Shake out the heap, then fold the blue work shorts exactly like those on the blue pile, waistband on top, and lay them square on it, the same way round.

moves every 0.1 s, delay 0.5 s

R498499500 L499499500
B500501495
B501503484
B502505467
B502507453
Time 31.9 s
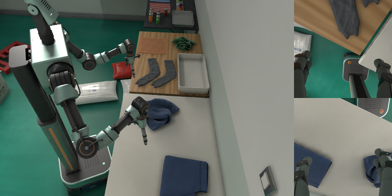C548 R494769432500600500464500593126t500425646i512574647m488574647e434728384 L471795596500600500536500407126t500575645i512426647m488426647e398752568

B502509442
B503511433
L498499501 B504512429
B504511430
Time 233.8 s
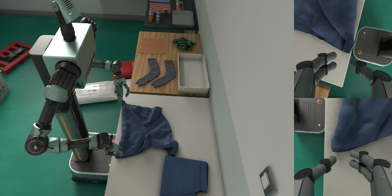C548 R457814422521596519597478504026t500478645i512521646m488521646e370736394 L458814546518592466402514486026t500522645i512479647m488479647e370751575

R523484514500502502500 L514488504504503501500
R525486516500502502500 L515490504504503500500
R526488518500502502500 L516491503503503500500
R527490519499502502500 L517492502503503501500
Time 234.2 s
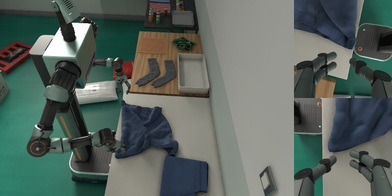C548 R461807423519597518598481500026t500478645i512521646m488521646e374735392 L461809548516594470401514492026t500522645i512479647m488479647e372752577

R529491521499502502500 L517494501503502501500
R529493522500502502500 L517495501503502500500
R528494523500502501500 L517496500503502500500
R527496523500502501500 L516497499503502500500
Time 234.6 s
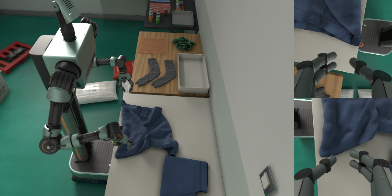C548 R471800429517597517599484497026t500478645i512521646m488521646e382747402 L466804550514596475401513497026t500522645i512479647m488479647e379756576

R526497524 L515498499502502500500
R525497523500501501500 L514498499502502500500
R515498515 L509499500
R504499505
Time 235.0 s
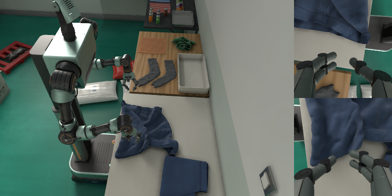C548 R483797438514598517599487494026t500478645i512521646m488521646e396760423 L474802551512597479401512501026t500522645i512479647m488479647e389760572

hold
hold
hold
hold
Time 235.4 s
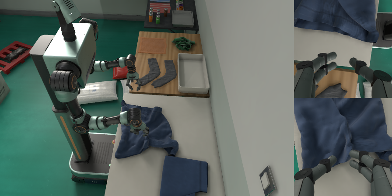C548 R495796448513598517599488492026t500478645i512521646m488521646e410763442 L481801550511598482401512504026t500522645i512479647m488479647e397762568

hold
R499500499
hold
hold
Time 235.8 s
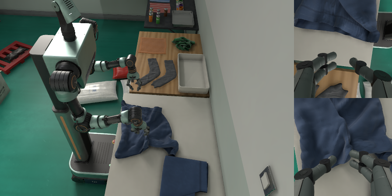C548 R495796449513598517599488492026t500478645i512521646m488521646e411763444 L481801550511598482401512504026t500522645i512479647m488479647e398762567

hold
hold
B503498500
B513492500
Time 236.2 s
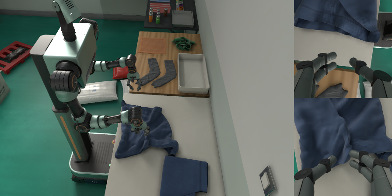C548 R495796448513598517599488492026t500478645i512521646m488521646e411763443 L481801550511598482401512504026t500522645i512479647m488479647e398762567

B527484500
B540478500
B547474500
R505503496500500501500 B547474500
B541476500
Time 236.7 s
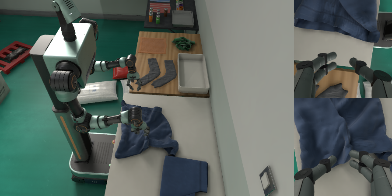C548 R495796448513598517599488492026t500478645i512521646m488521646e412763443 L481801550511598482401512504026t500522645i512479647m488479647e398762567

B530482500
B516490500
hold
hold
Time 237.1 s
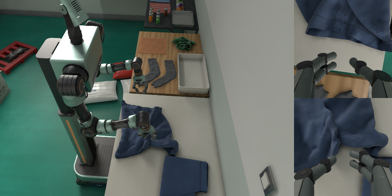C548 R509796439513598516599488492026t500478645i512521646m488521646e426763434 L496801541511598482401512504026t500522645i512479647m488479647e412762557

R499498503
hold
hold
hold
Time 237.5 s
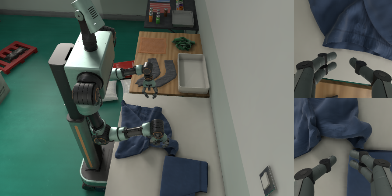C548 R524797429512598517599489492026t500478645i512521646m488521646e439763425 L510801531511598482401511504026t500522645i512479647m488479647e425762548

hold
hold
hold
hold
